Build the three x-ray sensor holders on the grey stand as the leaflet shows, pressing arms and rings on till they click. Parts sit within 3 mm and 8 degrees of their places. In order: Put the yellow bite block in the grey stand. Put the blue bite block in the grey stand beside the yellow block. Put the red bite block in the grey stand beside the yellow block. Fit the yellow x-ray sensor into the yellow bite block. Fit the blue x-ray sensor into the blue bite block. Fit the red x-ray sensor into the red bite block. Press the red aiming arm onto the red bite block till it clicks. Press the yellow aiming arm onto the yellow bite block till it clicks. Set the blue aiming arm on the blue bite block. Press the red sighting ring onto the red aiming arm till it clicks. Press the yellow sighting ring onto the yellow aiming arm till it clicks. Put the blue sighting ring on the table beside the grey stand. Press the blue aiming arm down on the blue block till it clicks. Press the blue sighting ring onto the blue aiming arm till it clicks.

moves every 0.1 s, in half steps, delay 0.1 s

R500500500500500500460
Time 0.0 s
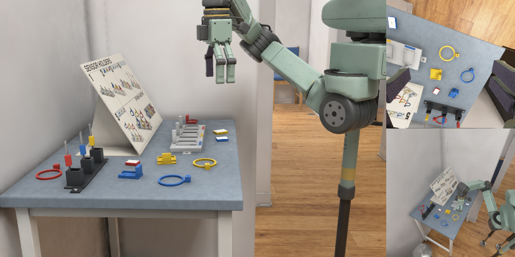C515 R513534496500600500524500403120e550516567

R497504501500504500460
R493510500500512500460
R484520500500524500460
R474532501500538500460
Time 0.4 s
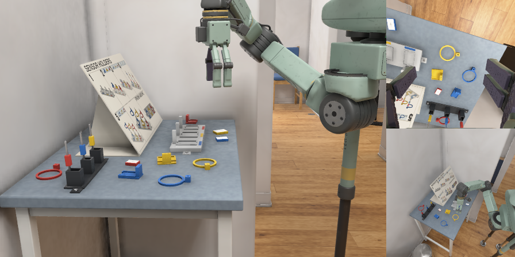C515 R511536497500600500518500402102e550516567

R461546503500556500460
R451558504500570500460e510488499
R445564502500578500463
R443568501500582500500e489506496
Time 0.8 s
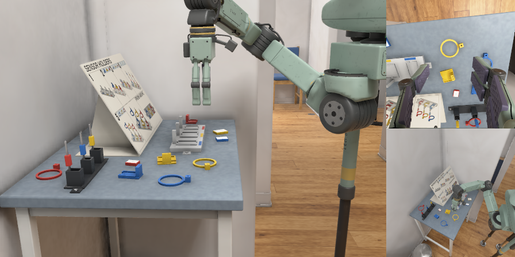C515 R503546497500600500474500403065e552515567

R443568501499582502500e474524496
R443568501499582502500e478518494
R445566502502582501500e471530494
R445564502502580501500e467534492
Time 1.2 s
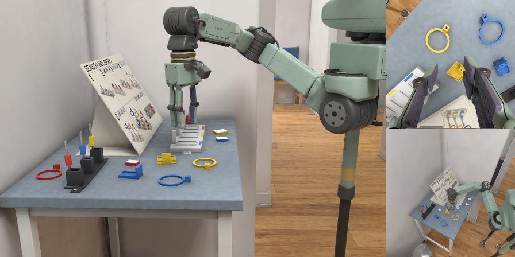C515 R491561498501600500423501436042e548517565

R448560502499572502500
R460550502499560502500
R472534500499544502500
R484520500501526503500
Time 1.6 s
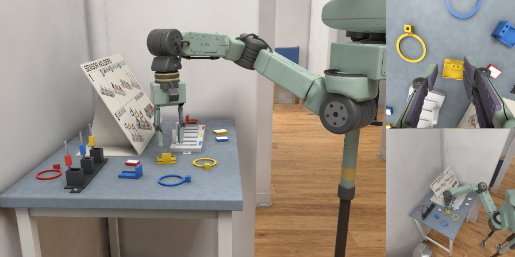C515 R480574498501600500401501483042e542523563

R490510501501514503500
R496506500500506500500
hold
R500500500
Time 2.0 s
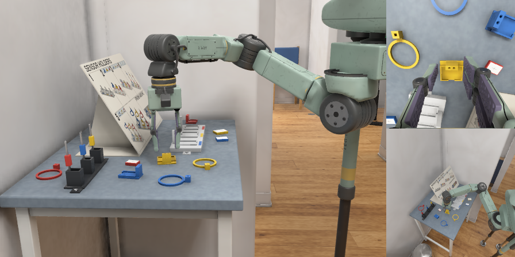C515 R479575498501600500401501490042e541523563

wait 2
R500502500
R497510501
R496520500
R496532500
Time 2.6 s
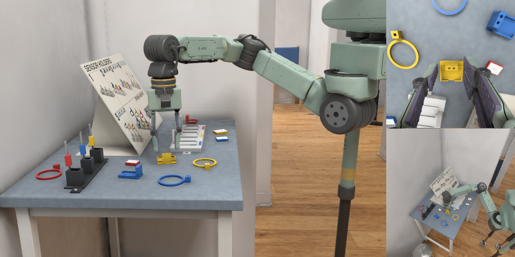C515 R479576498500600500401500490042e541523563

R498540499
R500532500499502502500
R500518500
hold
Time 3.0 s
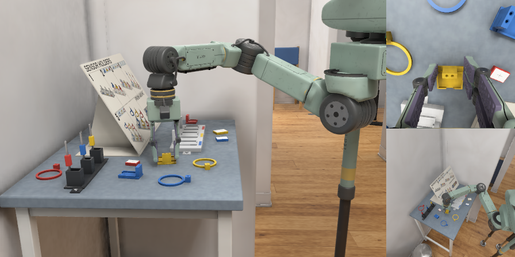C515 R478583498500600500401500490042e540526564

R500502500
R500502500500500500474
hold
R500500500
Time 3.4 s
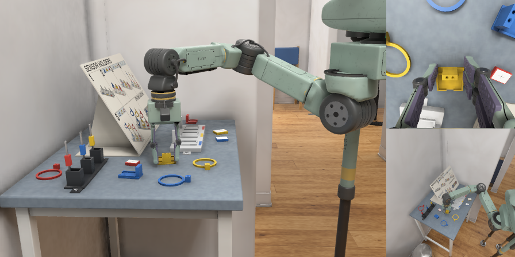C515 R478584498500600500400500490041e540527564

hold
hold
hold
hold
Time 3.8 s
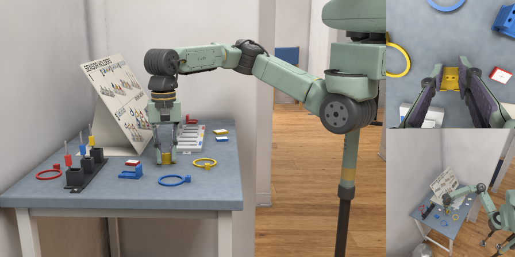C515 R478584498500600500400500490024e540527564

hold
R500498500
R500490500500500500504
R500478500
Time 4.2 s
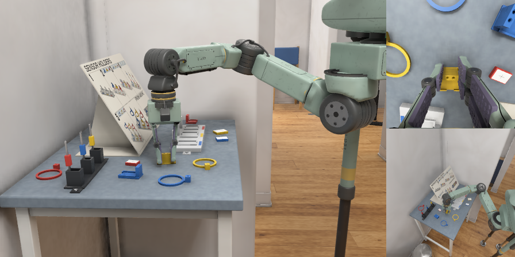C515 R478584498500600500400500490023e540527564

R500468500
R500464500
R500476500
hold
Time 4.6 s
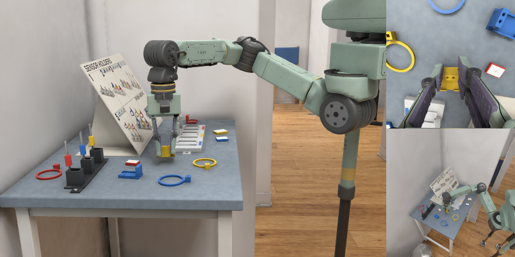C515 R478578498500600500400500490023e541524563

hold
hold
R507500509500508500500e503512511
R517496522502518501500e510520522
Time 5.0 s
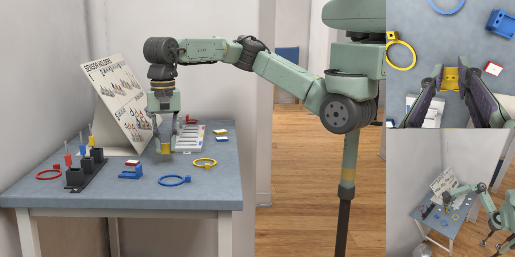C515 R478577498500600500400500491023e541524563

R532492540502536501500e533506534
R545490557502554501500e559486542
R561486578504572500500e581474548
R564484592504582500500e584494554
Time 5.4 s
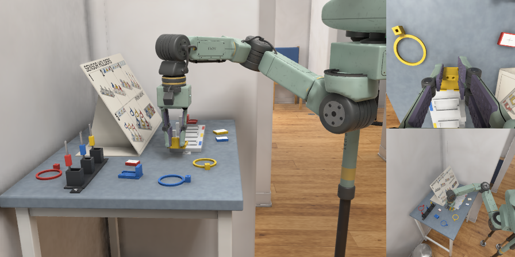C515 R486575508499600501403498523023e548525570

R553482599504586500500e581500548
R533482601504588498500e571494533
R505482605505588496500e545504522
R482482608506588497500e523504512
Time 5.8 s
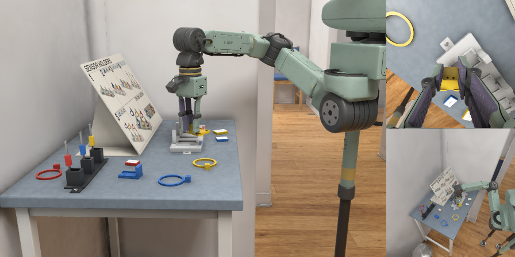C515 R496571529501600504436497577023e566523580

R467488606505584499500
R463492599505578499500
R468502578504562498500
R475508557503546499500
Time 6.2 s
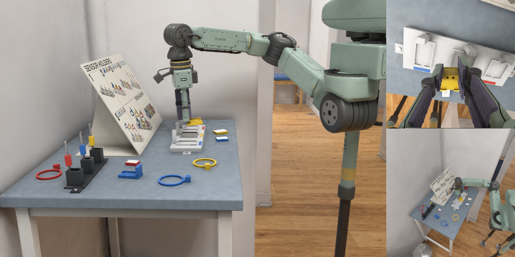C515 R490569551506600505490496599023e569522581

R485512533503526499500
R493510512502510501500
R496508502
R499504502
